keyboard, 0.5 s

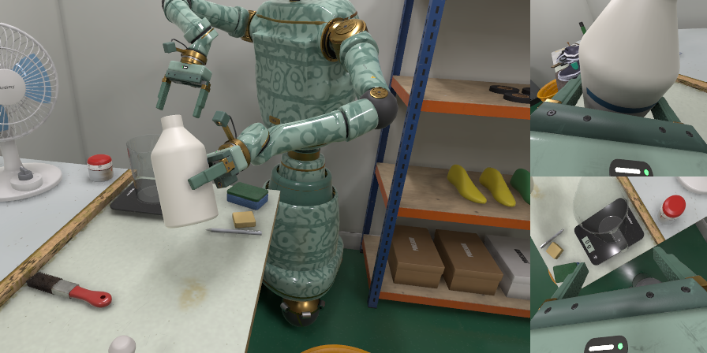R -218 283 995, -24 86 -46, -89 -1 45, 110. L -140 321 628, -64 13 -75, -64 45 62, 95. Camera 495, 2 43 90, 100 -4 0

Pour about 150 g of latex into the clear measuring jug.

L> a40 r14 w48 k13 e10 l11 x6
